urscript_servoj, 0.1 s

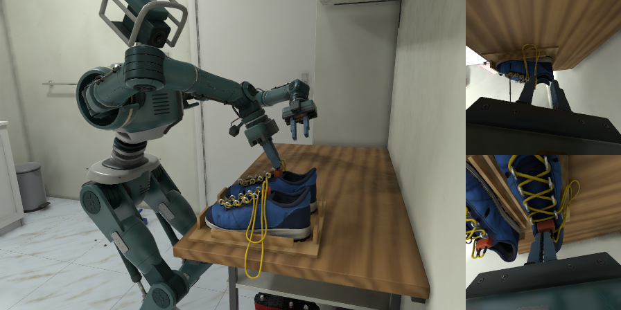R joints 110 30 -114 106 -105 65 -100, 526 -102 147, 47 1 -89, -1 100 0, 4. L joints 64 49 -57 94 104 -63 -63, 535 131 179, 22 -74 -63, 95 1 31, 30. Torso joints 312. Base. Camera 802 -1015 435, -39 88 -27, 92 40 -3
servoj([1.9194, 0.5254, -1.9828, 1.8494, -1.8339, 1.1413, -1.7485]) # right
rq_move(245) # right
servoj([1.1245, 0.8554, -0.9920, 1.6452, 1.8216, -1.0937, -1.1022]) # left
rq_move(184) # left
set_torso([0.312])
set_base([0.000, 0.000, 0.0000])

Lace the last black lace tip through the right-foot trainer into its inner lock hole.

servoj([1.9171, 0.5275, -1.9843, 1.8487, -1.8364, 1.1390, -1.7500]) # right
rq_move(211) # right
